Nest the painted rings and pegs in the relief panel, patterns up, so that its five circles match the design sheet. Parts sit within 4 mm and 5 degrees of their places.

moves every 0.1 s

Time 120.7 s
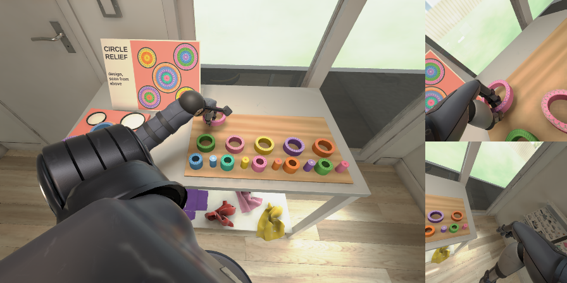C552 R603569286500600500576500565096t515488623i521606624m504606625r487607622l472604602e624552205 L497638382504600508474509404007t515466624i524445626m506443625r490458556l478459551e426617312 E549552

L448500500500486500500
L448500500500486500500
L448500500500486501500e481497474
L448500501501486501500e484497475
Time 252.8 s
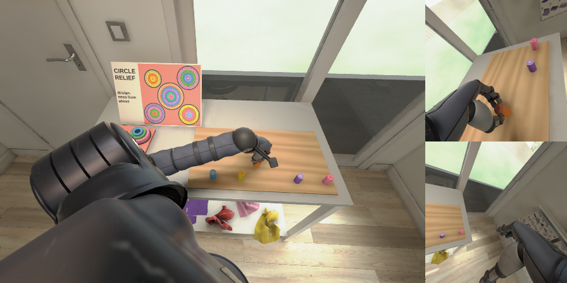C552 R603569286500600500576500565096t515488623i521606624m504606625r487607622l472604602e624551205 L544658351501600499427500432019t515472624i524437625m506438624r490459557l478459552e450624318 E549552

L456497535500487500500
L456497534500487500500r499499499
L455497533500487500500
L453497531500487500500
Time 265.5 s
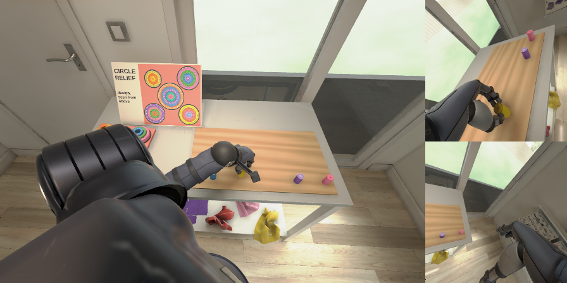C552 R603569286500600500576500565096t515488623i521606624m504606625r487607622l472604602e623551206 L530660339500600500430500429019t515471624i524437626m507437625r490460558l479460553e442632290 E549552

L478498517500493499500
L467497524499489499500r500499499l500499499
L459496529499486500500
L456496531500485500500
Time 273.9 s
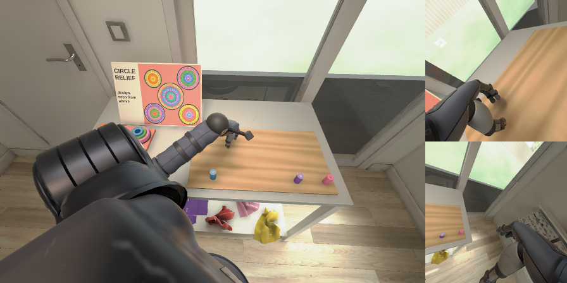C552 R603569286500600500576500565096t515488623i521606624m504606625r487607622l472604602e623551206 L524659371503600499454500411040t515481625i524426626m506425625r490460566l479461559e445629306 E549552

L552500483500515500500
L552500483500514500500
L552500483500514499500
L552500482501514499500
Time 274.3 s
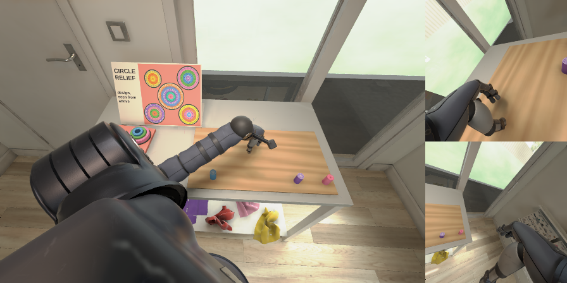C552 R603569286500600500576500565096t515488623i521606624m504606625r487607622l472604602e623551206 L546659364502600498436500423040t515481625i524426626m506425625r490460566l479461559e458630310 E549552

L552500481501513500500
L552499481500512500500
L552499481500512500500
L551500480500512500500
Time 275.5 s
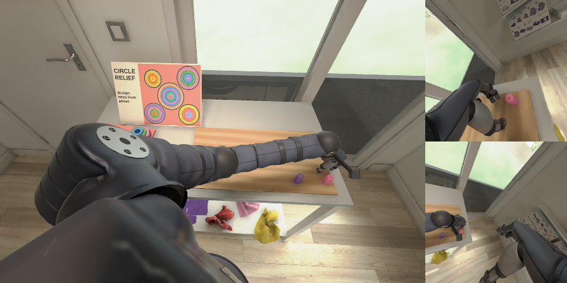C552 R603569286500600500576500565096t515488623i521606624m504606625r487607622l472604602e623551206 L610659337500600499408500461040t515481625i524426626m506425625r490460566l479461559e507615319 E549552

L528500486500505499500
L516500492
hold
L500500500500500500500
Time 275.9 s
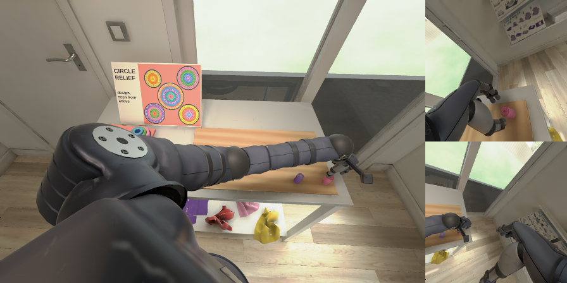C552 R603569286500600500576500565096t515488623i521606624m504606625r487607622l472604602e623551206 L617659335500600500407500464040t515481625i524426626m506425625r490460566l479461559e514611316 E549552

hold
hold
L500506500
L500515500
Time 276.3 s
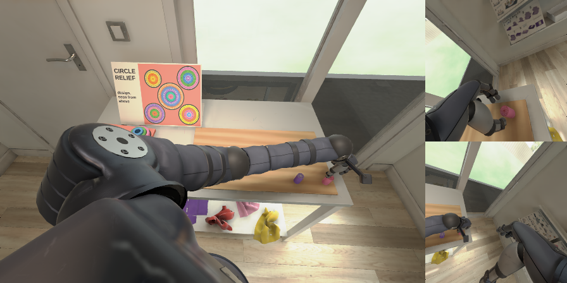C552 R603569286500600500576500565096t515488623i521606624m504606625r487607622l472604602e623551206 L617661335500600500407500464040t515481625i524426626m506425625r490460566l479461559e514611316 E549552

L500519500
L499519500
L499513500
hold
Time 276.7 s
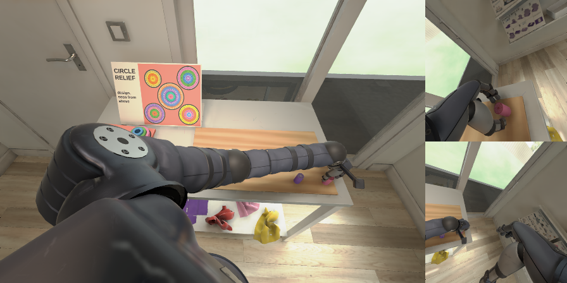C552 R603569286500600500576500565096t515488623i521606624m504606625r487607622l472604602e623551206 L616667335500600499407500464040t515481625i524426626m506425625r490460566l479461559e515612314 E549552

L500501500
L500500500t500498500i500502500m500501500
Lt500494500i500506500m500505500
hold
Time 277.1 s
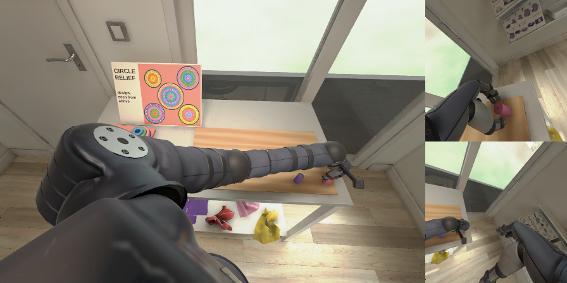C552 R603569286500600500576500565096t515488623i521606624m504606625r487607622l472604602e623551206 L616668335500600500407500464033t515477625i524430626m506428625r490460566l479461559e515612314 E549552

Lt500495500i500506500m500505500
Lt500495500i500506500m500505500
Lt500495500i500506500m500505500
Lt500495500i500506500m500505500
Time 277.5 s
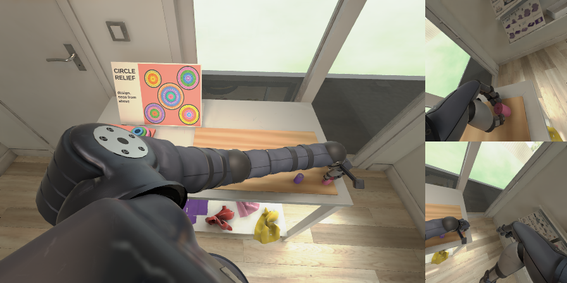C552 R603569286500600500576500565096t515488623i521606624m504606625r487607622l472604602e623551206 L616667335500600500407500464022t515472625i524436626m506435625r490460566l479461559e515612314 E549552

Lt500500499i500501499m500505500
Lm500505500
Lm500502500
L500499500t501492498i499505499m500501499
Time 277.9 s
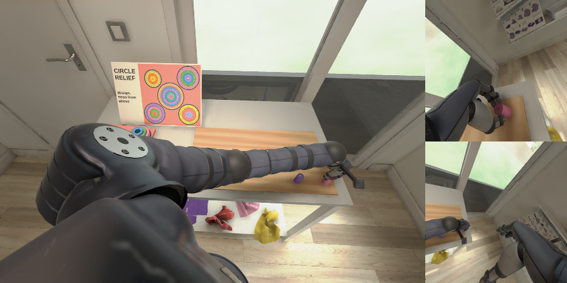C552 R603569286500600500576500565096t515488623i521606624m504606625r487607622l472604602e623551206 L616667335500600500407500464022t515474624i524436625m506438626r490460566l479461559e515612314 E549552

L500495500t501485497i499508499m500503498r500500497l500500498
L500489500t501485497m500504498
L500484500t501487497r500500497l501500497
L500480500i498508497m500505498r500500497
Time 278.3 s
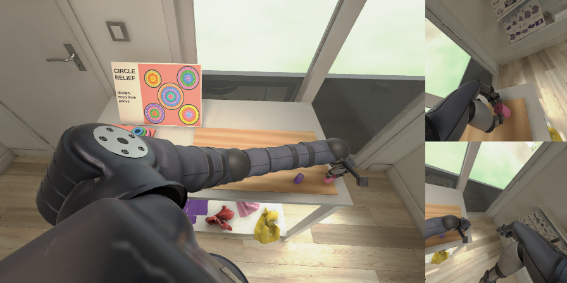C552 R603569286500600500576500565096t515488623i521606624m504606625r487607622l472604602e623551206 L617662335500600500407500464019t515471624i524437626m506437625r490460563l479461557e515612315 E549552

L499485500i498509497r500500497l501500498
L499493500r500500497l500500498
Lt502487497r500500497l500500498
Ll500500498
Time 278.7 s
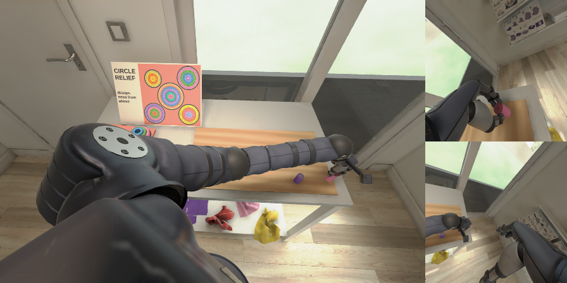C552 R603569286500600500576500565096t515488623i521606624m504606625r487607622l472604602e623551206 L616659335500600500407500464019t514471624i524437625m507438625r491460559l479461554e514612316 E549552

Lt502486496m499506497r500499498l500499498
L492500505500499500500l500499498
L480499513500497500500t503485496i498509497r499499498
L466499521500495500500i498510497r499499499l500499499
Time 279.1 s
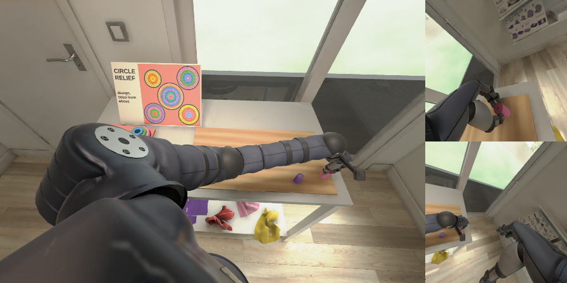C552 R603569286500600500576500565096t515488623i521606624m504606625r487607622l472604602e623551206 L611659338500600500408500461018t515471624i524437625m506438624r490459557l479460552e510613317 E549552

L457498526500494499500m500505498
L451498527500494500500t502483495i499511497m500506498r500498499l500499499
L451498527500493500500e455509516
L451498526499493500500
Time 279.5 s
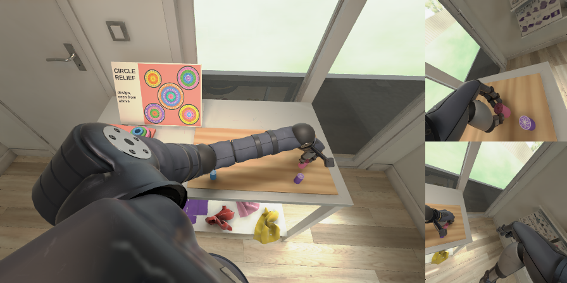C552 R603569286500600500576500565096t515488623i521606624m504606625r487607622l472604602e624551205 L593658348501600500412501453018t514471624i524437626m506438625r490458556l478458551e493619323 E549552

L450499525499493500500
L450498524500492500500
L450498523500491500500
L449498522500491500500
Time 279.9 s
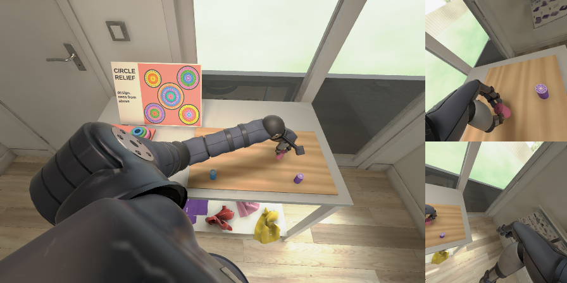C552 R603569286500600500576500565096t515488623i521606624m504606625r487607622l472604602e623551205 L569657360502600500419501442018t514471624i525437626m506438625r490457556l478458551e473620327 E549552

L448498521499491500500
L448498520499491500500
L448499519500491500500
L448499517500490500500
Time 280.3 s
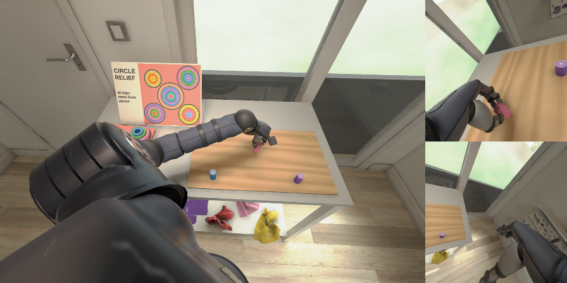C552 R603569286500600500576500565096t515488623i521606624m504606625r487607622l472604602e623551205 L546657368503600500428502431018t514471624i525437626m506438625r490457556l478458551e454618327 E549552

L447498516500490501500
L447498516500489501500t503483495i497511496
L447498515500489500500
L446498513500489500500
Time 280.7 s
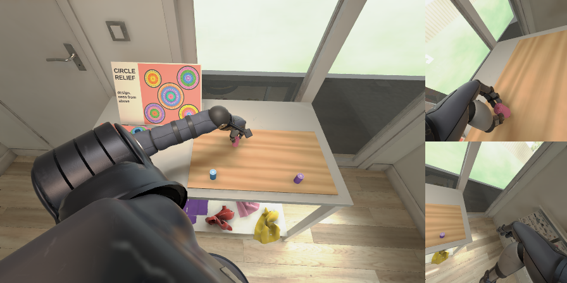C552 R603569286500600500576500565096t515488623i521606624m504606625r487607622l472604602e623551205 L524656375503600500440502420018t514471624i524437626m506438625r490457556l478458551e435613325 E549552

L446498512500489500500
L446498511500488500500
L445499510500487500500
L445499509500487500500
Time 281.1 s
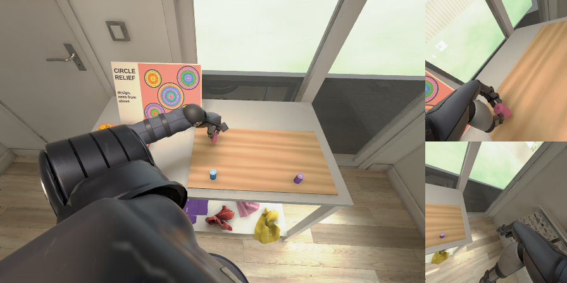C552 R603569286500600500576500565096t515488623i521606624m504606625r487607622l472604602e624551205 L500655380503600501455502411018t515471624i524437625m506438625r490457556l478458551e419606319 E549552

L445498507500488500500
L445498506500488500500
L445499505500487500500e477489474
L445499504500487501500
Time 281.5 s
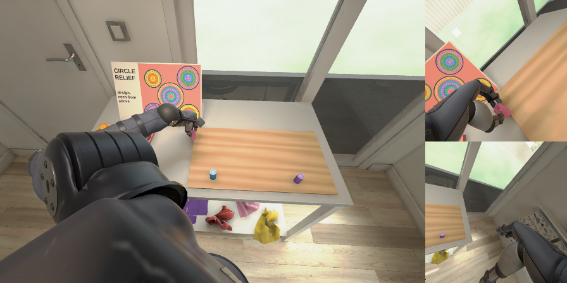C552 R603569286500600500576500565096t515488623i521606624m504606625r487607622l472604602e624551206 L477654382504600501472502404018t515471624i524437625m506438625r490457556l478458551e407600308 E549552

L445498503500487501500
L445498502500487500500
L444498501500487500500
L444499499500487500500
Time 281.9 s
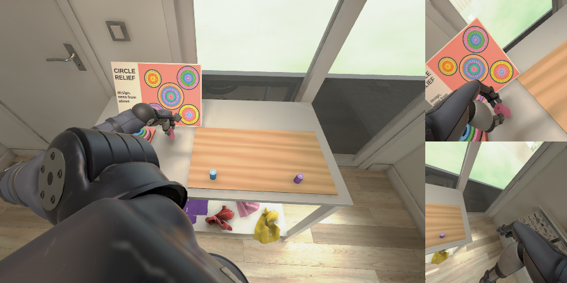C552 R603569286500600500576500565096t515488623i521606624m504606625r487607622l472604602e623551206 L453653383504600502491502400018t515471624i524437625m506438625r490457556l478458551e400598295 E549552

L445499498500487501500
L445498497500488501500e499505471
L445498497500488500500e506515469
L445498495500488500500i498512496m500505499e506513472
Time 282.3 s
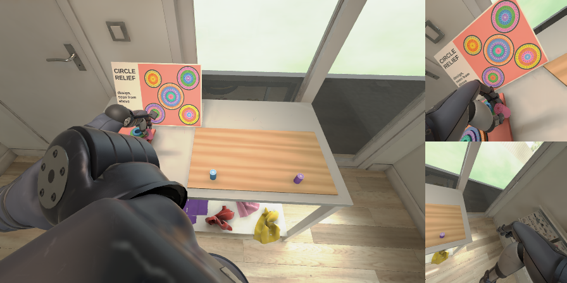C552 R603569286500600500576500565096t515488623i521606624m504606625r487607622l472604602e624551206 L429653382504600503510502400018t515471624i524437625m506438625r490457556l478458551e399600283 E549552

L445498494500489500500e507512477
L445498493500489500500e506509480
L445499492501489500500
L448499492501490501500e504504487
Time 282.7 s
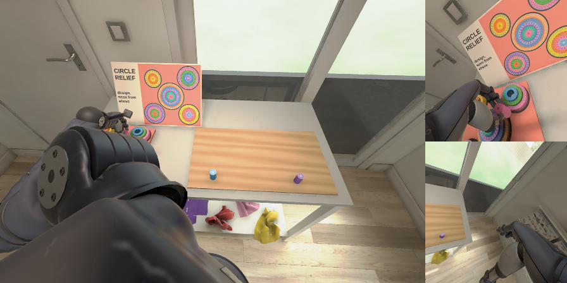C552 R603569286500600500576500565096t515488623i521606624m504606625r487607622l472604602e623551206 L405652379504600504525503403018t515471624i524437625m506438625r490457556l478458551e401603274 E549552

L451499491500491501500e505506491
L460501492500493500500
L470503494500494500500
L482503496
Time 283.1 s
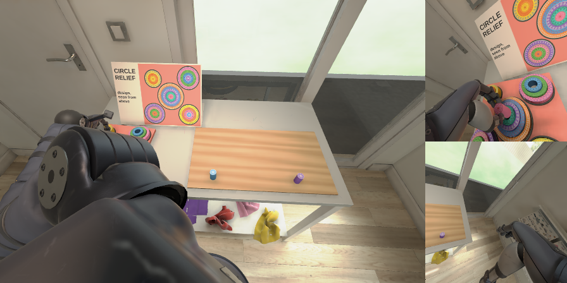C552 R603569286500600500576500565096t515488623i521606624m504606625r487607622l472604602e624551206 L390653376503600504535503406018t515471624i524437625m506438625r490457556l478458551e402604271 E549552

hold
hold
hold
hold
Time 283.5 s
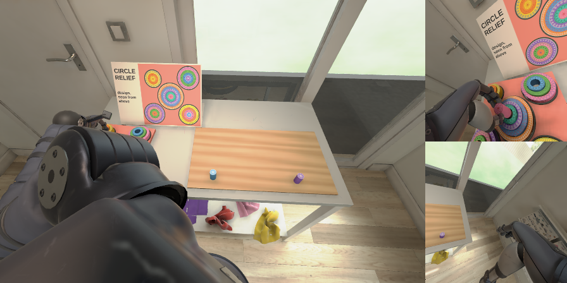C552 R603569286500600500576500565096t515488623i521606624m504606625r487607622l472604602e623551206 L389653376503600504535503406018t515471624i524437625m506438625r490457556l478458551e402603271 E549552

L500504500500498501500
L501508500500496503500
L501508500500490502500
L501504501500484501500
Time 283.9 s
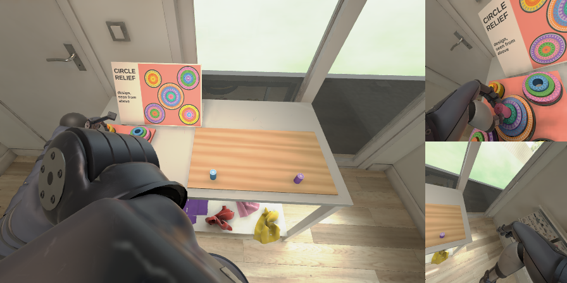C552 R603569286500600500576500565096t515488623i521606624m504606625r487607622l472604602e624551206 L389655376501600504545504411018t515471624i524437625m506438625r490457556l478458551e404607271 E549552

L501502500500481500500t503484496i498513496m500505498
L501502500500481500500
L500503500500481500500
L500505500500482501500
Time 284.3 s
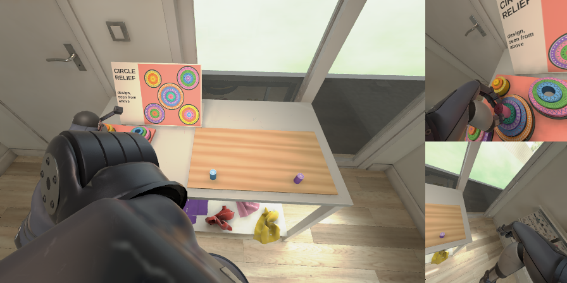C552 R603569286500600500576500565096t515488623i521606624m504606625r487607622l472604602e623551206 L389656376499600505568504427018t515471625i524438626m506439625r490457556l478458551e411614274 E549552

L500515500500489501500
L500523500t502487497i499509497m500503499
L499518499t501496499i500503499m500501499
L499507500500500500500t500501500i500499500m500499500
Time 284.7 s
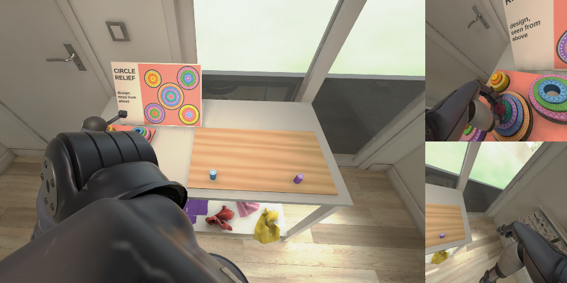C552 R603569286500600500576500565096t515488623i521606624m504606625r487607622l472604602e623551205 L389663376498600504573504431019t515472625i524437626m506438625r490457556l478458551e415618276 E549552

L500502500t500502500i499498500m500498500
Lt500503500i499497500m500497500
Lt500504500i500496500m500496500
L500502500t501511500i500490500m500489500r500500503l500501504
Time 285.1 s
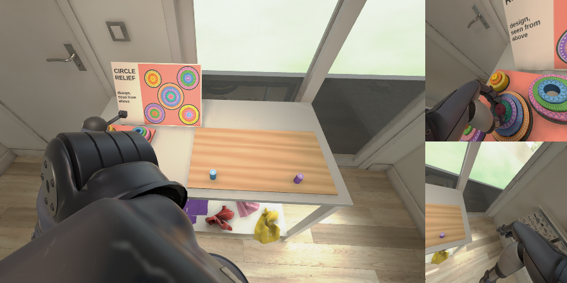C552 R603569286500600500576500565096t515488623i521606624m504606625r487607622l472604602e623551206 L389664376498600505573504431026t514475624i524433626m506434625r490457556l478458551e415618276 E549552

Lt501511500r500501504l500501503
Lt501511500r500502507l501502506
Lt500502500i500499500l500501503
Lt500497500r500499503l500500503
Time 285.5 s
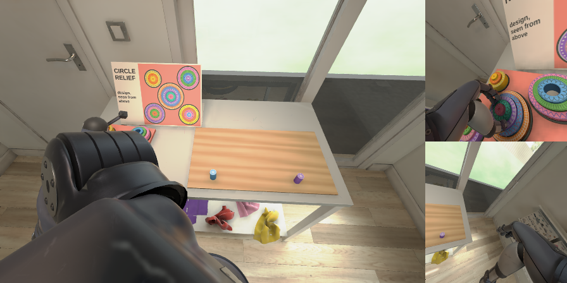C552 R603569286500600500576500565096t515488623i521606624m504606625r487607622l472604602e624551205 L389664376498600504573504431044t515484624i524425626m506425625r490459563l478460557e415618276 E549552

L502494500r500500502l500500502
L504484499500501500500r500500502
L515481496500503500500
L533488490499506500500r500501501l500500501
